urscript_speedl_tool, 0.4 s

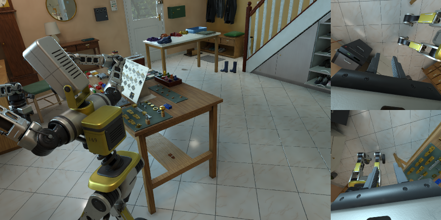R -559 507 1318, 0 100 0, 22 0 97, 42. L -746 568 1051, 0 100 0, 88 0 -47, 34. Base. Camera 1609, -4 45 89, 100 8 0

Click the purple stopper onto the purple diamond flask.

speedl(in_tool([0.000, 0.000, 0.000, 0.00, 0.00, 0.00]), a=5) # right
rq_move(158) # right
speedl(in_tool([0.000, 0.000, 0.000, 0.00, 0.00, 0.00]), a=5) # left
rq_move(177) # left
set_base([0.326, -0.043, -0.640])
